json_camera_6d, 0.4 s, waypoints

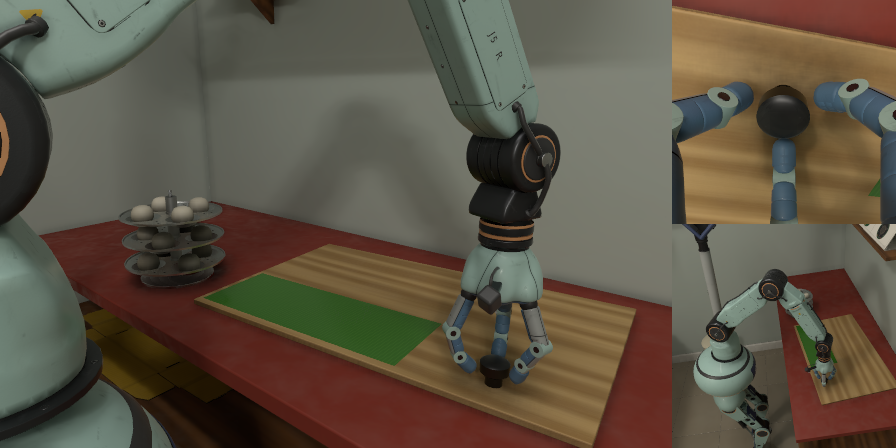R 195 168 603, 1 97 25, -56 -21 81, 46, tips 0 -31 146, 27 16 146, -26 15 146. Base. Camera 362, -1 -97 -26
{"arm": {"position": [0.195, 0.168, 0.603], "rotation": [-0.831, 0.146, -0.536, -0.556, -0.206, 0.805], "gripper": 0.046, "thumb": [0.000, -0.031, 0.146], "index": [0.027, 0.016, 0.146], "middle": [-0.026, 0.015, 0.146]}, "base": [0.000, 0.000, 0.000]}

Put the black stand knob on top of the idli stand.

{"arm": {"position": [0.196, 0.172, 0.604], "rotation": [-0.831, 0.148, -0.536, -0.556, -0.205, 0.806], "gripper": 0.039, "thumb": [0.000, -0.026, 0.147], "index": [0.022, 0.013, 0.146], "middle": [-0.021, 0.013, 0.147]}, "base": [0.000, 0.000, 0.000]}
